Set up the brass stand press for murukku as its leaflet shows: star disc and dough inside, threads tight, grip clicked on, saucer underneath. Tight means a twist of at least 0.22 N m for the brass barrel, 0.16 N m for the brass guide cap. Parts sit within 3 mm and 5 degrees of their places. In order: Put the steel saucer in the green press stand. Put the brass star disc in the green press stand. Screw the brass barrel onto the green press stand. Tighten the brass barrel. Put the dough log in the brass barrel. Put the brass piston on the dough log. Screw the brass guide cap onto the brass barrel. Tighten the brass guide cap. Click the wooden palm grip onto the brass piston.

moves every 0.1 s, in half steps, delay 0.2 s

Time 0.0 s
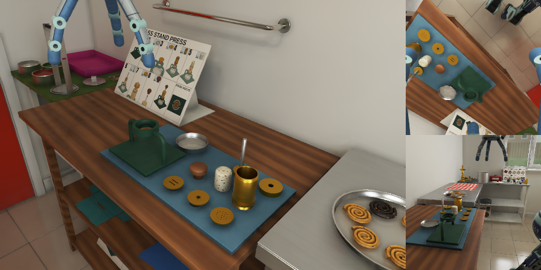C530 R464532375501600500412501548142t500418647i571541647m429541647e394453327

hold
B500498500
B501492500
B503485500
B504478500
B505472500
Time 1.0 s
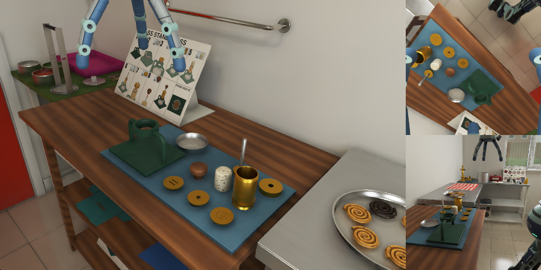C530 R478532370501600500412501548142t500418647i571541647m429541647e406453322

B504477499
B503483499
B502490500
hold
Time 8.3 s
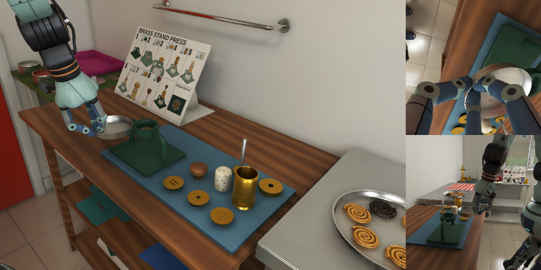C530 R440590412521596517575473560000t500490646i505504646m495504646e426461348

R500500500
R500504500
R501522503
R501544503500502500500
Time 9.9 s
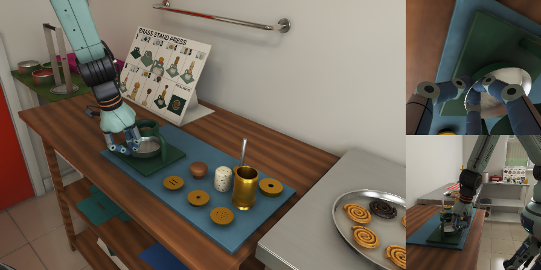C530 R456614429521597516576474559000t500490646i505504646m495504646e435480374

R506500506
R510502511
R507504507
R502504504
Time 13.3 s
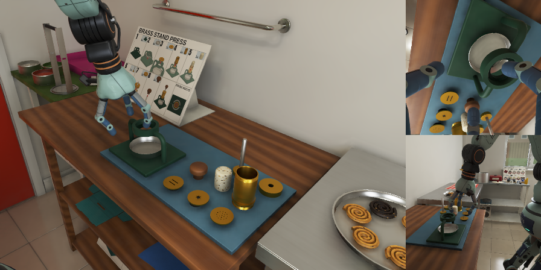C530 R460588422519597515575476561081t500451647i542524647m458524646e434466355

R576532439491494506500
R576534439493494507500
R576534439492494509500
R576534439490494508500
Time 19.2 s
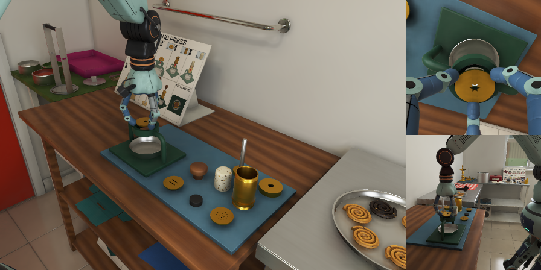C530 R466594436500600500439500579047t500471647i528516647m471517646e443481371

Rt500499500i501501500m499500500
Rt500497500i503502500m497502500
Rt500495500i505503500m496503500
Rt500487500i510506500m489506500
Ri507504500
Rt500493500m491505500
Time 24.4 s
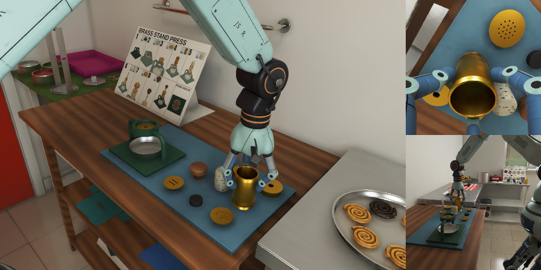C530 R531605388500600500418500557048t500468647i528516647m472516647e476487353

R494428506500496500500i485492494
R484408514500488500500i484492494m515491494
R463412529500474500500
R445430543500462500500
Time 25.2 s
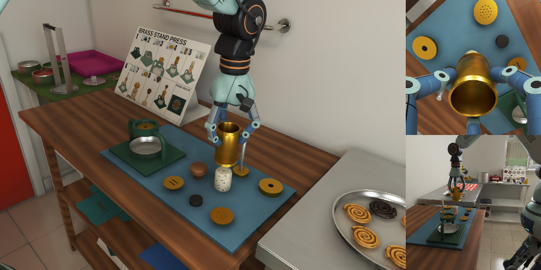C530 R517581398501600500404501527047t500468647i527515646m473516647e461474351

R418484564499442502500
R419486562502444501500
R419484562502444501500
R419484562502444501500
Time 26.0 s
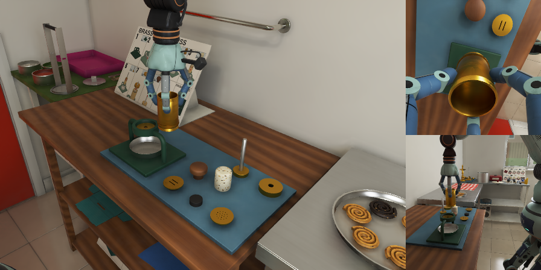C530 R481575426501600500418501443047t500468647i527515646m473516647e446471358

R446504542502462501500
R469514523502478501500i484493494m516491494
R486510510502490501500
hold
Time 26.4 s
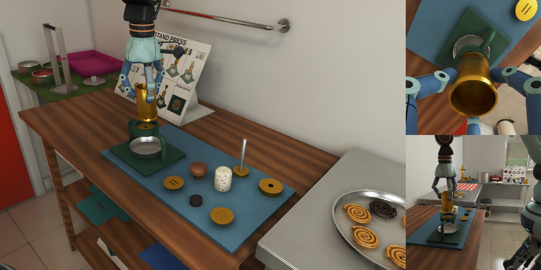C530 R467575436501600500440500420047t500468647i527515646m473516647e440473364

hold
hold
R501504498
R500512496
R499516497
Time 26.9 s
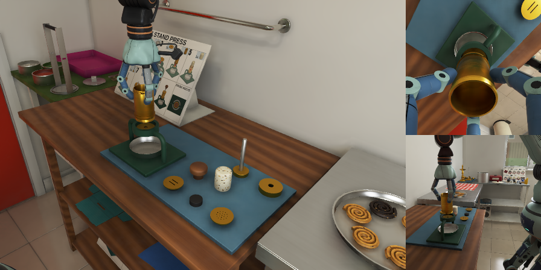C530 R466576437500600500442501418047t500469647i527516646m473516647e440474365

R500516500
R500516500
R499514497
R499508497
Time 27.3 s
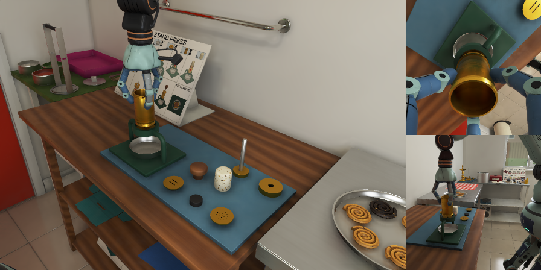C530 R466580437500600500442500418047t500469647i527516646m473516647e441475366

hold
hold
R500500500500516500500
R500500500500534500500
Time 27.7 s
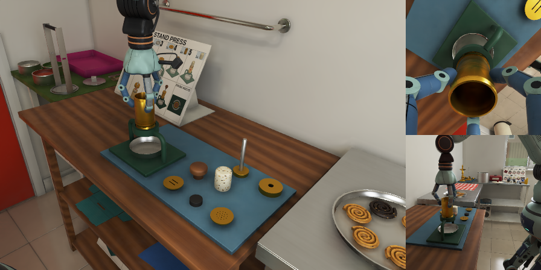C530 R466582437500600500442501418047t500468647i527515646m472516647e441476366

R500500500500558500500
R500500500500578500500
R500500500499592502500
R500500500499604502500
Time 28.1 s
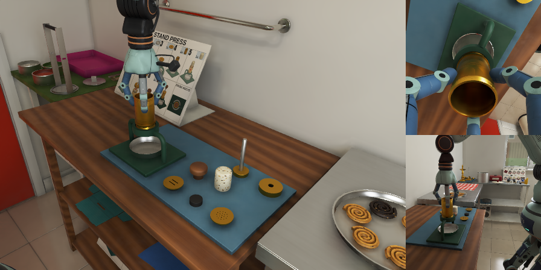C530 R466582437500600501419501442047t500469647i527515646m473516647e441476366

R500500500498608499500
R500500500498604499500
R500500500500606500500
R500500500500608500500
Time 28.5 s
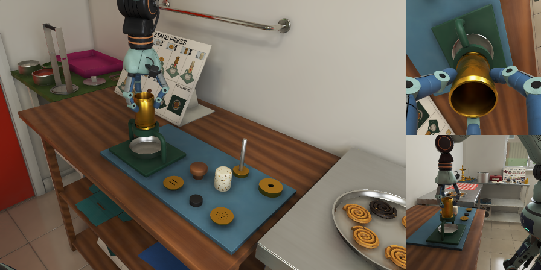C530 R466582437500600500401500515047t500469647i527516646m473516647e441476367

R500500500500608500500
R500500500500606500500
R500498500500606500500i484494494m516492494
R500498500500608500500
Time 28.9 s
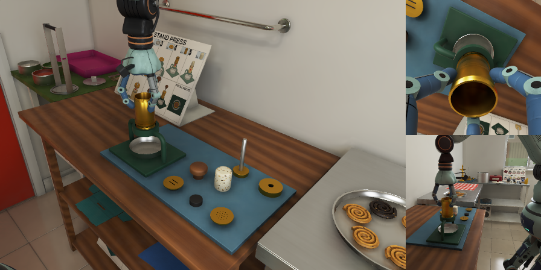C530 R466582437500600500443500582047t500469647i527516646m473516647e441476367

R500500500500606500500
R500500500500608500500
R500498500499608502500
R500498500499606502500
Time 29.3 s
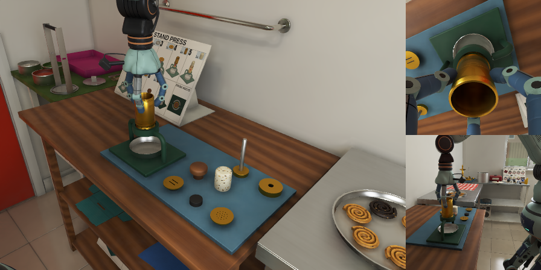C530 R466582437501600500521500598047t500469647i527516646m473517647e441476367

R500498500500608500500
R500498500500608500500
R501498498500606500500
R501498498500606500500
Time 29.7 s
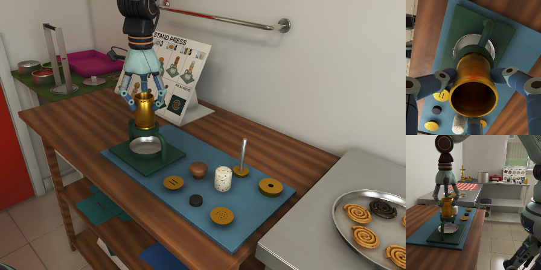C530 R466582437500600500585500552047t500469647i527516646m473517647e441476367

R500498500498606499500
R500498500498606499500
R501498498500608500500
R501498498500606500500
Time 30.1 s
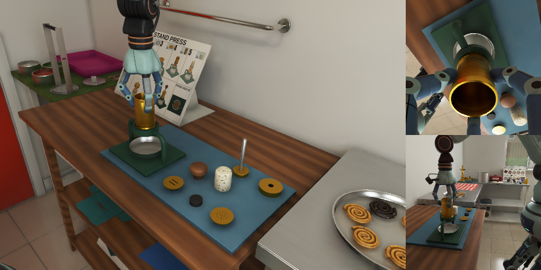C530 R466582437500600500597500475047t500469647i527516646m473517647e441476367

R501498498500606500500
R500498500500608500500
R500498500500606500500
R501498498498600499500
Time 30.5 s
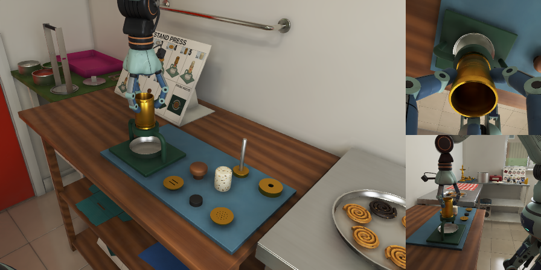C530 R466582437500600500549500413047t500469647i527516646m473517647e441476367

R501498498498562499500
R500498500500522500500
hold
hold
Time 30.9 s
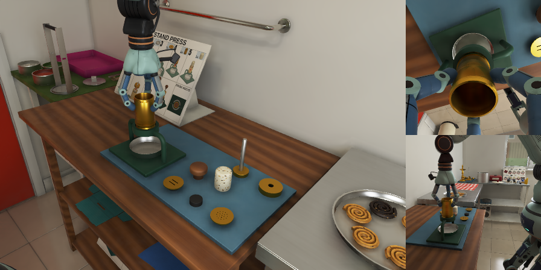C530 R466582437500600500493500400047t500469647i527516646m473516647e441476367

R500500500500496500500t501509497i487496496m512493496
R501500498500492500500t500503499i496498499m504498499
R501500498500492500500t500499500i501500500m499501500
R498500499500486500500t500497500i503501500m498502500
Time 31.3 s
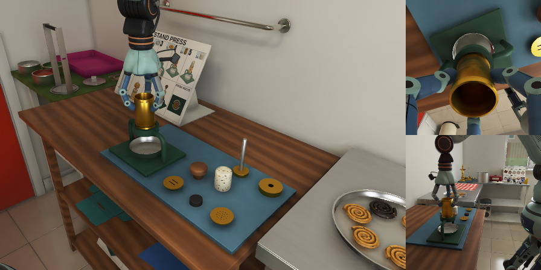C530 R466582437500600500494500400047t500469646i527517646m472516647e441476367

R498500499500452500500t500495500i505502500m497503500
R500500500500416500500
R500500500500400500500
R500500500500398500500
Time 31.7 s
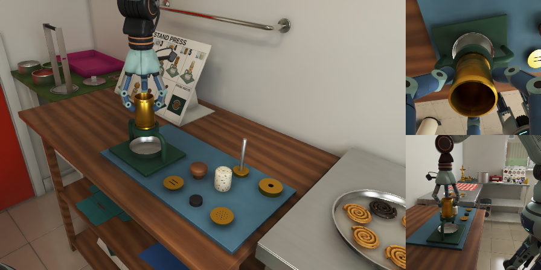C530 R466582437500600500521500402055t500464647i530518646m469518647e441476367

R500500500500396500500
R500500500502398501500m499500500
R500500500502398501500
R500500500500396500500
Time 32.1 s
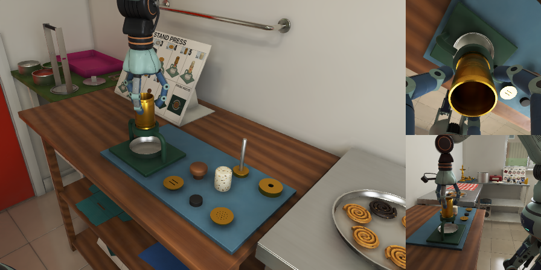C530 R466582437500600500584500446058t500463647i532519646m468519647e441476367

R500500500500394500500
R500500500500398500500
R500500500500398500500
R500500500500396500500
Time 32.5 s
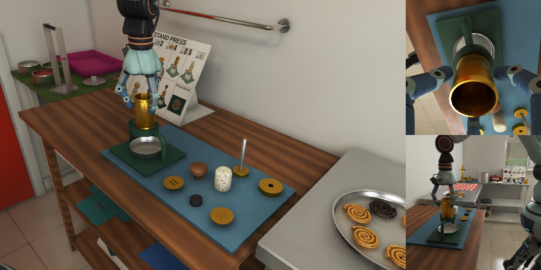C530 R466582437500600500598500521059t500463647i532519646m467519647e441476367

R500500500500396500500
R500500500500396500500
R500500500500396500500
R500500500499396502500
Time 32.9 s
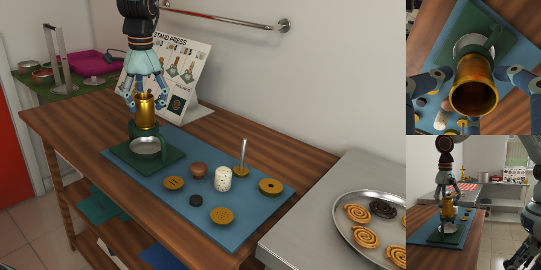C530 R466582437501600500546499589059t500463647i532519646m467519647e441476367

R500500500499398502500
R500500500500398500500
R500500500500396500500
R500500500500398500500
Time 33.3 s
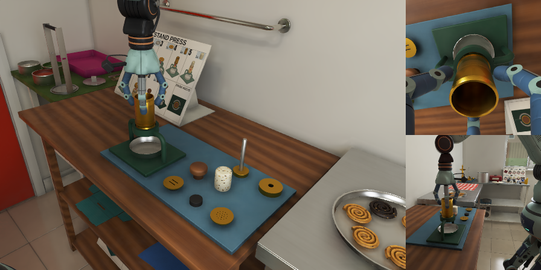C530 R466582437500600500479500598059t500463647i532519646m467519647e441476367

R500500500500396500500
R500500500502398501500
R500500500502398501500
R500500500500404500500
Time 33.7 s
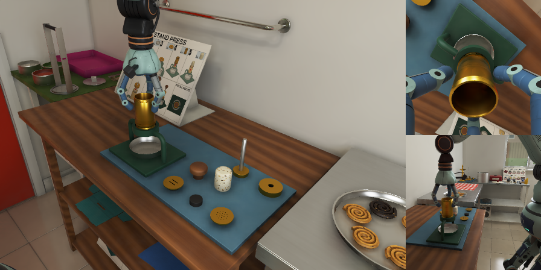C530 R466582437500600500411500546059t500463647i532519646m467519647e441476367

R500500500500440500500
R500500500500478500500
hold
hold
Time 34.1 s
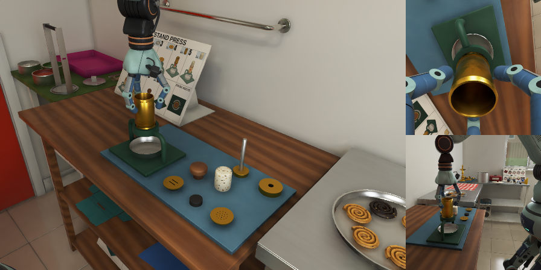C530 R466582437500600500400500502059t500463647i532519646m467519647e441476367

R500502500500504500500t500505500i496497500m505497499
R500502500500506500500
R500502500t500505500m505497500
R500500500500510500500t500505500i496498500m501499500
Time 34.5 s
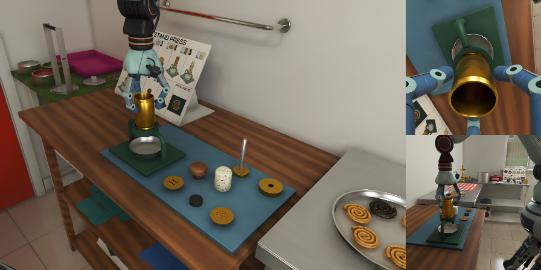C530 R466582437500600500400500503055t500465647i531518646m469518647e441476367

R500500500500546500500t500501500i496498500m499500500
R500500500500582500500t500503499i496498499m504497499
R500500500500600500500t500507498i491495497m511493497
R499500502498604499500t500512496i485493494m516490494
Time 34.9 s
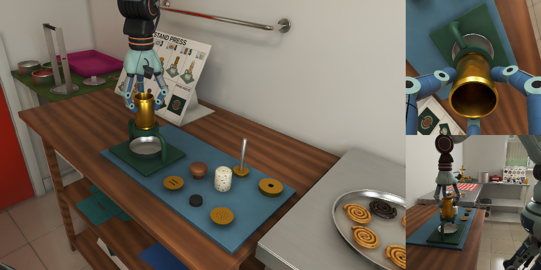C530 R466582437500600500407500536050t500468647i528515647m470517647e441476367

R500500500498606499500t500513496i484493494m516491494
R500500500500606500500
R500500500500606500500t500512496
R500500500500604500500
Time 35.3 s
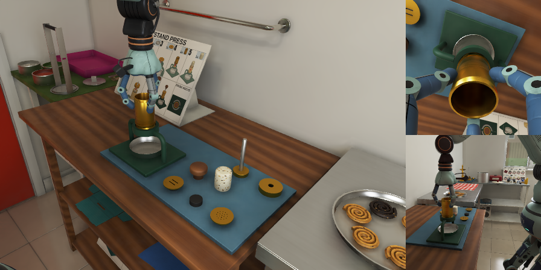C530 R466582437500600500451500587047t500469647i528515646m472516646e441476367

R502500501500602500500
R502500501500604500500
R500500500500604500500
R500500500500604500500
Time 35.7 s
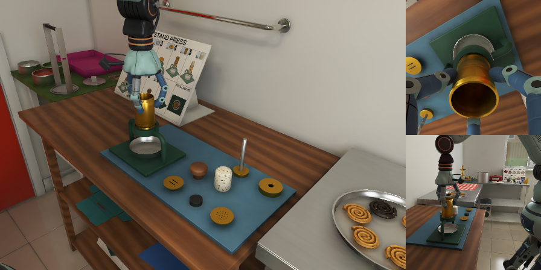C530 R466582437500600500527500596047t500469646i528515646m473516646e441476367

R502500501498604499500
R502498501498606499500
R501498498500604500500i483495494
R501500498500604500500
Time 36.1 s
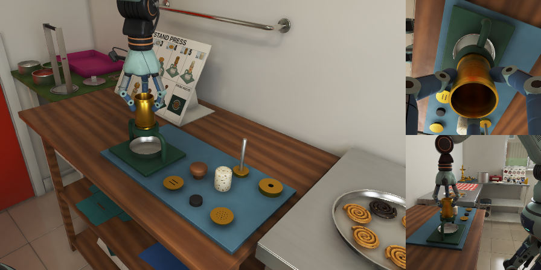C530 R466582437500600500588500548047t500469646i528515646m473516646e441476367

R501500498500606500500
R501498498500606500500
R501498498500606500500
R501498498498604499500
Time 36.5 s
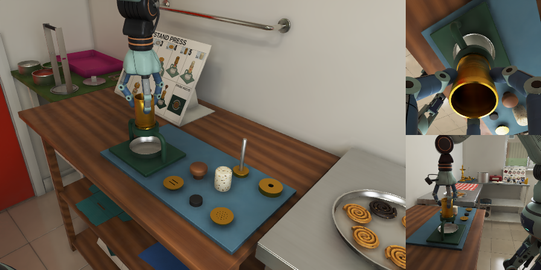C530 R466582437500600500592500461047t500469646i528515646m472516646e441476367

R501498498498604499500
R501498498500604500500
R501498498500604500500
R499498497500596500500
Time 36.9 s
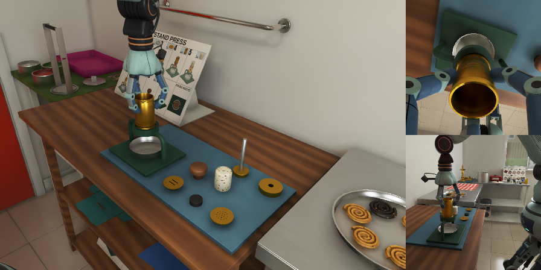C530 R466582437500600500547500412047t500469646i527515646m472516646e441476367

R499498497500560500500
R499498497500522500500
hold
hold
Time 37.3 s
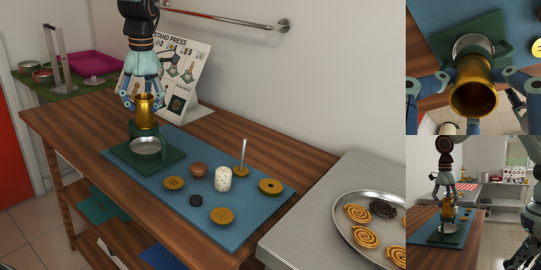C530 R466583437500600501492501400047t500469646i527515646m472516646e441476367

R498498499498496499500t500509497i488496496m512494496
R498498499498494499500t500503499i496499499m504498499
R498498499500492500500t500499500i501500500m499501500
R499498497499484502500t500497500i503501500m498502500
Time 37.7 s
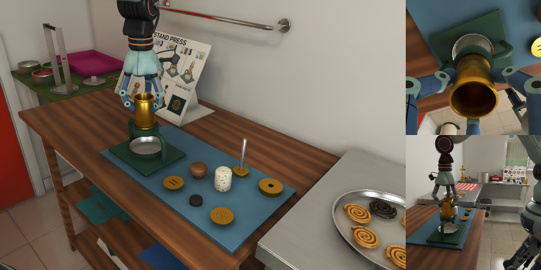C530 R466583437501600500493500400047t500469646i527516646m472516646e441476367

R499498497499450502500t500495500i504502500m496503500
R500500500502414501500
R500500500502400501500m498501500
R500500500500398500500t500499500i501501500
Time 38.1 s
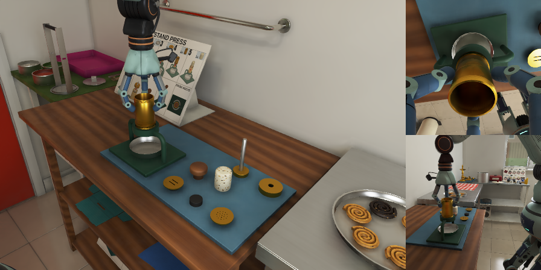C530 R466582437500600500521500402055t500464647i531517646m469518647e441476367

R500500500500396500500
R500500500500396500500
R500500500500398500500
R500500500502398501500
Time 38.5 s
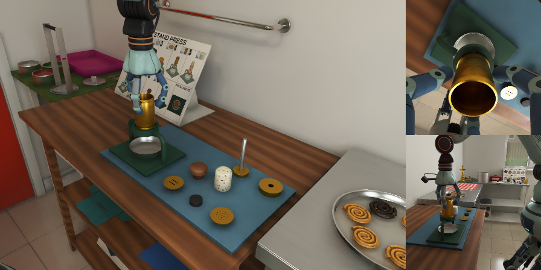C530 R466582437500600500584500445058t500463647i532518646m468519647e441476367

R500500500502398501500
R502500501500396500500
R500500500500396500500
R500500500500398500500
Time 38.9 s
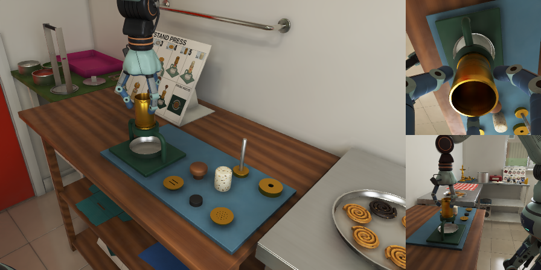C530 R466582437500600500598500520058t500463647i532518646m468519647e441476367

R500500500500396500500
R500500500500396500500
R500500500500396500500
R500500500500398500500
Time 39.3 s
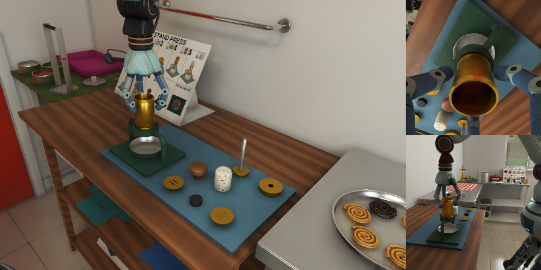C530 R466582437500600500546500589058t500463647i532518646m468519647e441476367

R500500500500396500500
R500500500500396500500
R500500500500398500500
R500500500500398500500
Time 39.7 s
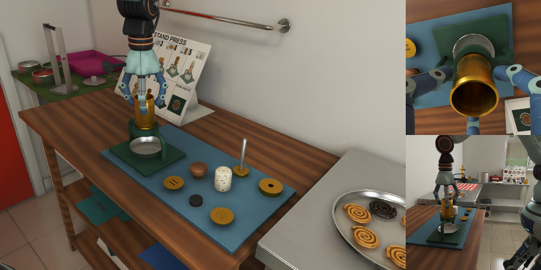C530 R466582437500600500480500598058t500463647i532518646m468519647e441476367

R500500500500396500500
R500500500500396500500
R500500500500396500500
R500500500500406500500
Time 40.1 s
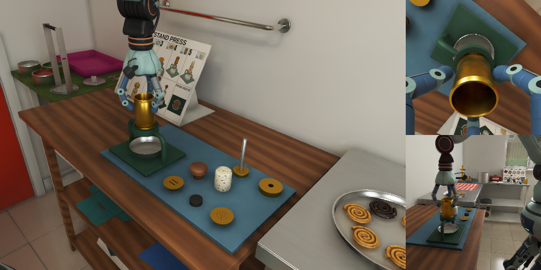C530 R466582437500600500416500555058t500463647i532518646m468519647e441476367

R500500500500440500500
R500500500500480500500
hold
hold
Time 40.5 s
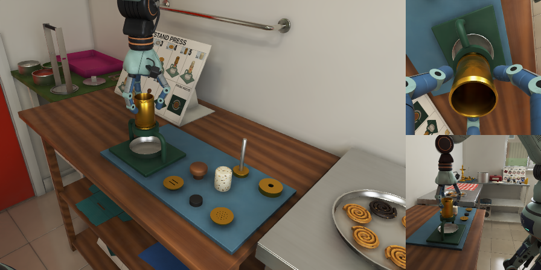C530 R466582437500600500400500502058t500463647i532518646m468519647e441476367

R500502500500504500500t500505500i496498500m504498500
R500502500500506500500
R500502500t500505500i496498500m504498500
R500502500500508500500t500505500i496498500m504498500
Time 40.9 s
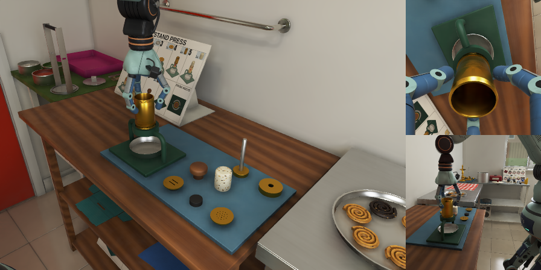C530 R466582437500600500400500504052t500466647i530517646m470517647e441476367

R500500500500544500500t500501500i499500500m501499500
R500500500500584500500t500505498i494497498m507496498
R500500500500602500500t500510496i487493495m512492495
R499500502500604500500t500513496i484491494m516490494
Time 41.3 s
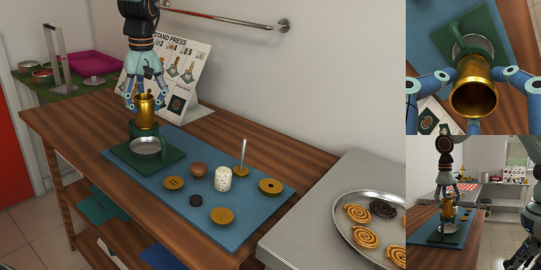C530 R466582437500600500404500528050t500468647i529516647m471517647e441476367

R499500502500604500500t500512496i484492494
R500500500500602500500
R500500500500604500500m514491495
R500500500500604500500
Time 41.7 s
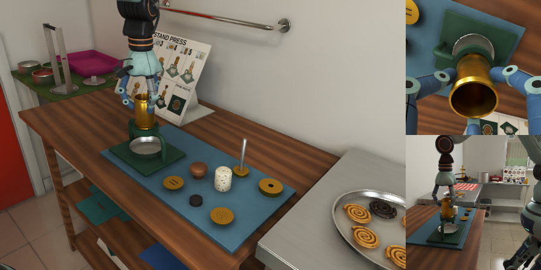C530 R466583437500600500451500587047t500469646i528515646m473516646e441476367

R500498500499604502500
R500498500499604502500
R500500500500604500500
R500498500498604499500
